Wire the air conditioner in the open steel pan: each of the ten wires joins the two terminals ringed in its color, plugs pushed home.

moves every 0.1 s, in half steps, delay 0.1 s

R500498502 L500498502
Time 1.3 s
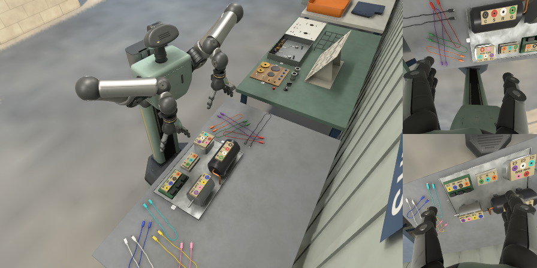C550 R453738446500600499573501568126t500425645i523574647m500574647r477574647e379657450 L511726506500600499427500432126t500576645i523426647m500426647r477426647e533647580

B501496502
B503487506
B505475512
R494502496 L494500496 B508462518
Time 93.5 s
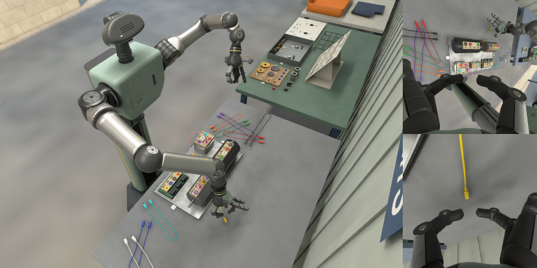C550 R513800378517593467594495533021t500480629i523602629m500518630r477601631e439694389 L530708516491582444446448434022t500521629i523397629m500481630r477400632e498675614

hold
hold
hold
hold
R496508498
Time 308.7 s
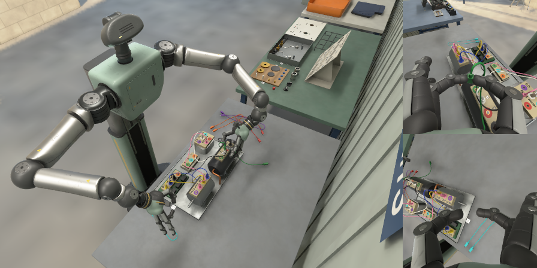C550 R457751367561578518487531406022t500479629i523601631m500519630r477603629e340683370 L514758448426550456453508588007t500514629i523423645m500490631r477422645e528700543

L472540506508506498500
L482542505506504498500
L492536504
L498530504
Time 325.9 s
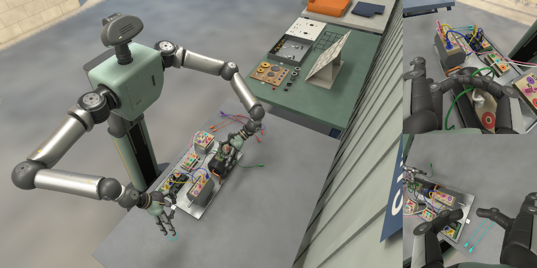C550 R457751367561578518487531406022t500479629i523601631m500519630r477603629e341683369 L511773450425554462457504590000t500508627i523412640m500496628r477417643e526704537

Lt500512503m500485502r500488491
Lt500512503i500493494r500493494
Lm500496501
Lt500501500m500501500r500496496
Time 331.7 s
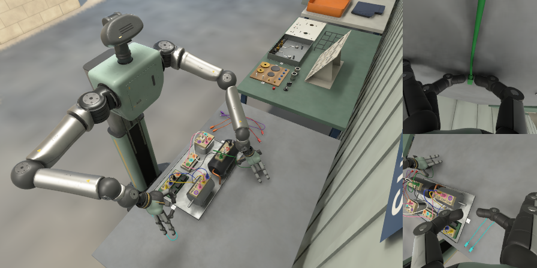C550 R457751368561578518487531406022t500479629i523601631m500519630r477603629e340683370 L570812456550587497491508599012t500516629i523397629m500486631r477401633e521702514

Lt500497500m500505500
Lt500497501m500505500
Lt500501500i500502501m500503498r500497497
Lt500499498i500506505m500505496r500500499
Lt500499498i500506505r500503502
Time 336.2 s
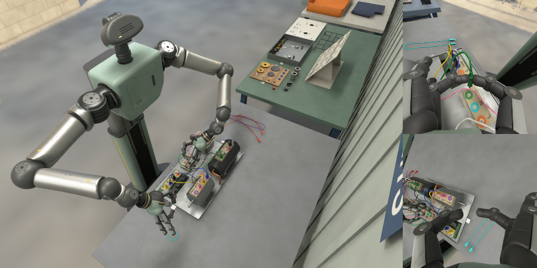C550 R457751368561578518487531406022t500479629i523601631m500519630r477603629e340683370 L463780453423551461457502590004t500513629i523423646m500491631r477424645e521718553

L498544502m500512493e491516488
L500524502e498508492
hold
hold
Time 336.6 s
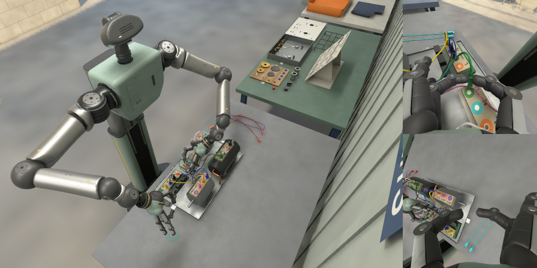C550 R457751368561578518487531406022t500479629i523601631m500519630r477603629e340683370 L463791453423550461456502590004t500513629i523422645m500491631r477423645e520722551

hold
L500476502496486502500
L500456500492472504500
L502466502492466504500t500493496r500499500
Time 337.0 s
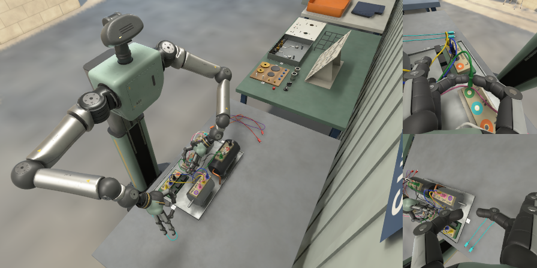C550 R457751367561578518487531406022t500479629i523601631m500519630r477603629e340683370 L463789453424550458453503588004t500513629i523422645m500491631r477423645e519722554

L502486502490466505500t500493497
L502496500490466505500t500492496m500513492
L502498500492466504500m500512493
L502500498492466504500t500493496m500511493
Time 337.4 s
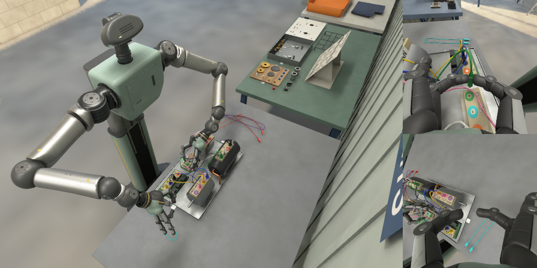C550 R457751368561578517487531406022t500479629i523601631m500519630r477603629e340683370 L464784452436544437432506573004t500513629i523422645m500491631r477422645e515725569

L500500500490466505500
L500498502490466505500m500512493
L500498502490466505500
L502500500490466505500e470516530
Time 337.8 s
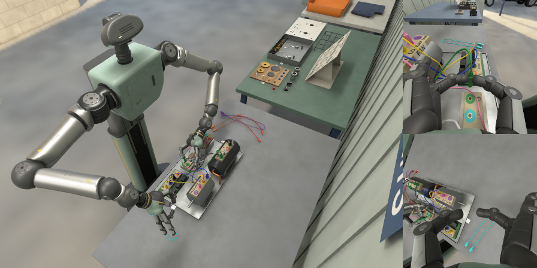C550 R457751368561578518487531406022t500479629i523601631m500519630r477603629e340683370 L465784452452538421416507554004t500513629i523422645m500491631r477422645e508728579

L502500498492466504500
L500498500492468504500m500511493
L500500500492466504500m500512493
L500498500490466505500t500491495m500515491
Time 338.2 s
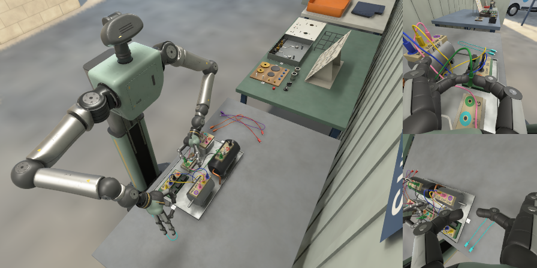C550 R457751368561578518487531406022t500479629i523601631m500519630r477603629e340683370 L466784451472531409405507531004t500513629i523422645m500491631r477422645e501732585

L500498500490468505500t500493496m500512493
L502500500494476502500i500501500m500511493
L500506502496484500500
L500524502498492500500
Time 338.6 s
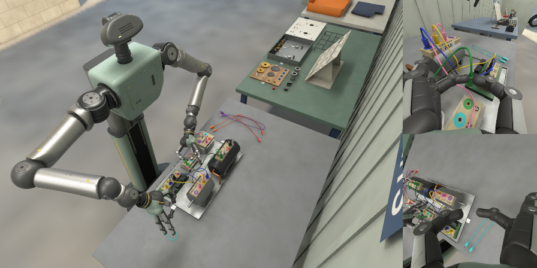C550 R457751368561578518487531406022t500479629i523601631m500519630r477603629e340683370 L466784450492525404401505509004t500513629i523423646m500491631r477422645e493739588

L498540502i500499500
L498530502
hold
L500500502
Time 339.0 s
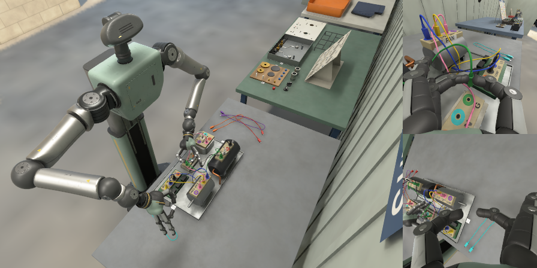C550 R457751368561578518487531406022t500479629i523601631m500519630r477603629e341683370 L467790450495525403400505506004t500513629i523422645m500491631r477422645e490742587

hold
Lt500492496i500499499m500513492r500500499
L501500510t500489494m500518489
L501504516t500489493i500500499m500518488
L501506520
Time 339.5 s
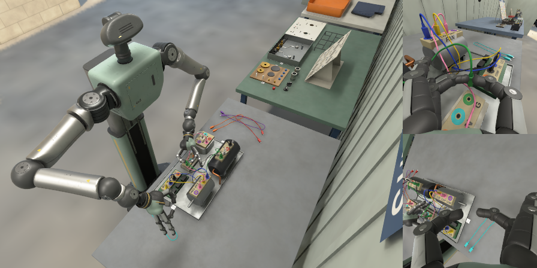C550 R457751368561578518487531406022t500479629i523601631m500519630r477603629e341683370 L467791451495525403400505506004t500513629i523422645m500491631r477422645e490742587

L503506520
L503510516
L501514510
L498512504
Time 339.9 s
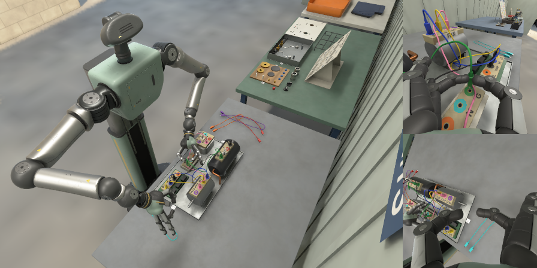C550 R457751368561578518487531406022t500479629i523601631m500519630r477603629e341683370 L467793455495525403400505506004t500513629i523422645m500492631r477422644e489741590

L500510502
L500512502t500487492m500520486r500500501e506502492
L500516504t500485491m500523483
L500522504t500483489m500526480
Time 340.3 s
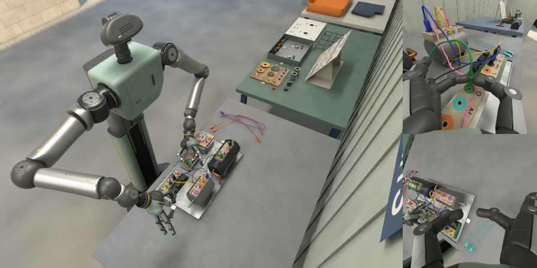C550 R457751368561578518487531406022t500479629i523601631m500519630r477603629e341683370 L467794454495524403400505506004t500513629i523422645m500491631r477422644e489741589

L500526504t500481487m500529476
L500520504t500479485m500531473
L500518504t500478483m500533469
hold
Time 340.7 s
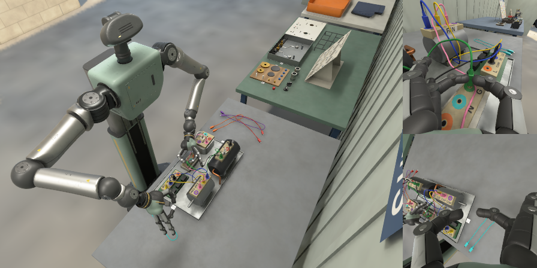C550 R457751368561578518487531406022t500479629i523601631m500519630r477603629e341683370 L467796454495524403400505506004t500513629i523422645m500491631r477422645e489742588

Li500500501
L500512504t500479484m500532471
L500500504t500481486m500530475
L500488504t500482487m500528477
L500480502t500483488m500527479
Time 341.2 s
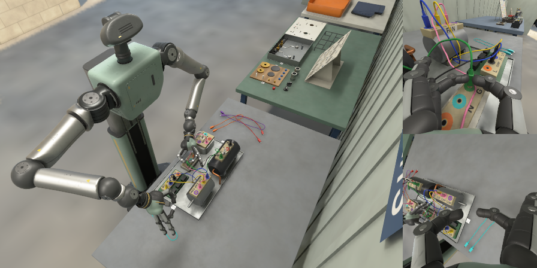C550 R457751367560578518487531406022t500479629i523601631m500519630r477603629e341683369 L467796455495525403400505506004t500513629i523422645m500492631r477422645e489741589

L500474500t500485491i500501500m500523484r500501500
L497478490t500489493m500518488
L497482480t500492495i500502500m500513492r500502500
L497488484
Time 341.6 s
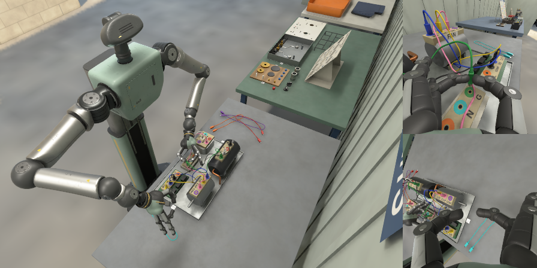C550 R457751368561578518487531406022t500479629i523601631m500519630r477603629e341683370 L467791453495525403400505506004t500513630i523423646m500492632r477423645e490740589

Li500499500
Lt500490494m500515490r500499500
Lt500489493m500517489
Lt500488492m500519487
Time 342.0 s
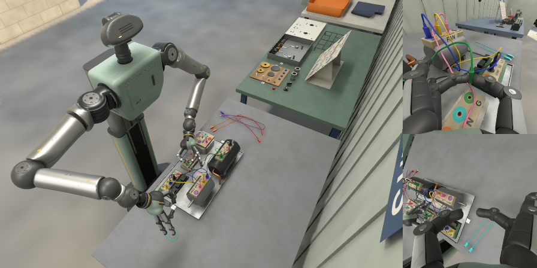C550 R457751368561578518487531406022t500479629i523601631m500519630r477603629e341683370 L467791451495525403400505506003t500513630i523422645m500492632r477423645e490741588

Lt500487491m500521485
L500500504t500485490m500522484
L501502510500492502500t500487491m500520486
L499506518500484502500t500488492m500519487
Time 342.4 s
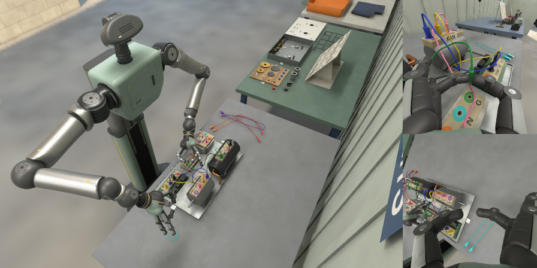C550 R457751368561578518487531406022t500479629i523601631m500519630r477603629e341683370 L467791452496525403400505505003t500513630i523422646m500492632r477423646e490741588

L497508520500482500500t500489493m500517489
L499510520500482498500
L501510514m500516489
L500510508500496500500t500492495m500512493
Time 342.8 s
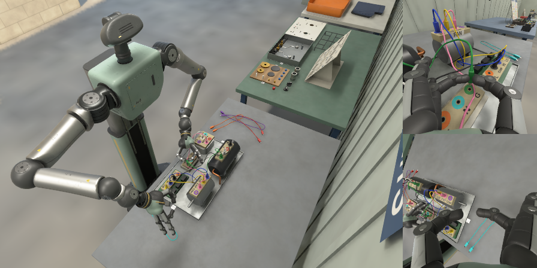C550 R457751368561578518487531406022t500479629i523601631m500519630r477603629e340683370 L467793455508525403400504493003t500513630i523422646m500492632r477423646e485743590

Lt500494496m500508495
Lt500495497r500499499
Li500499499
Lr500498499
